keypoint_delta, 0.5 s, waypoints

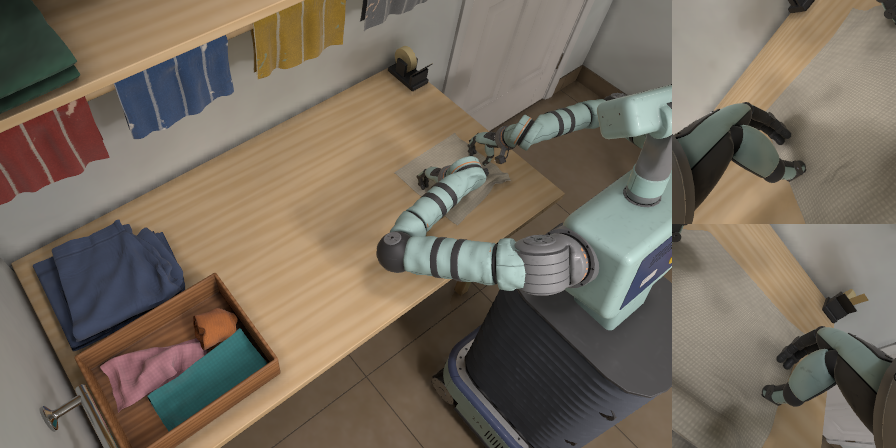R 433 1235 1074, 0 100 1, -63 -1 78, 34, tips 13 16 104, 18 63 106, 4 63 105. L 284 1235 952, 0 100 1, 63 1 -78, 34, tips 13 -16 104, 17 -63 105, 4 -63 105. Base. Camera 2052, 1 83 56, 100 -2 0

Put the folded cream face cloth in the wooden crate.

R501507501499499500499499499t500500500i500500500m500500500 L500500500497500503503500496t500500500i500500500m500498500 B500500500
